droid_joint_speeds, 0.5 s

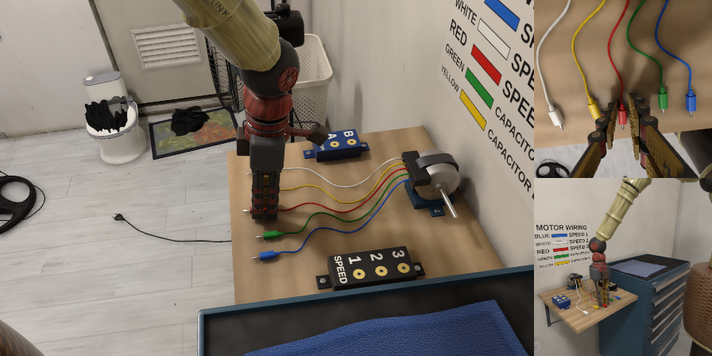R joints -31 34 32 82 7 36 -141, 516 319 22, -11 2 -99, -23 -97 1, 17. Torso joints 345. Camera 441 -215 618, 11 70 -70, 97 -24 -9

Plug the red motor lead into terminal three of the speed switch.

[0.00, 0.00, 0.00, 0.00, 0.00, 0.00, 0.00, 1.00, 0.000]
